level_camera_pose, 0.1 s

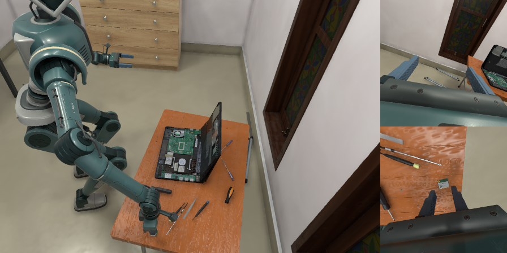R -94 1011 440, 1 100 0, -3 0 -100, 36. L -321 879 1415, 99 8 8, 8 -8 -99, 110. Base. Camera 1069, 4 71 70, 100 -5 0
R477753360501600500497500400036 L420720604599508508508492401110 B500500500

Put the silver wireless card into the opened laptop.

R477759360501600500497500400036
